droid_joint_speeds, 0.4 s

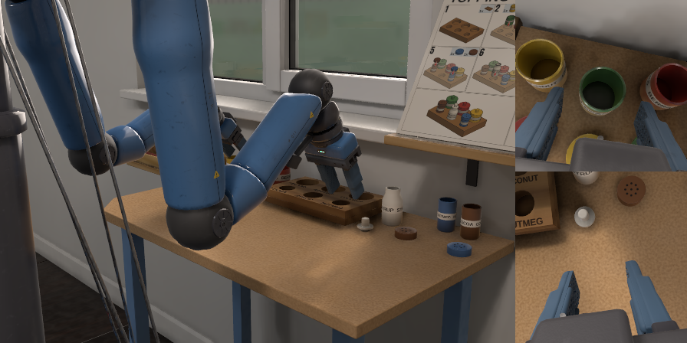R joints -7 0 126 -3 -98 4, 496 -178 120, 47 1 -88, 2 -100 0, 48. L joints 11 12 99 8 -70 -11, 644 293 91, 67 -1 -74, 0 -100 1, 72. Torso joints 620. Base. Camera -406 -889 447, 66 70 -25, 73 -69 -1

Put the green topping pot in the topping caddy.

[0.00, 0.00, 0.00, 0.00, 0.00, 0.00, 0.49, -0.01, 0.04, -0.11, 0.00, 0.07, 0.00, 0.23, 0.000, 0.000, 0.000, 0.000]
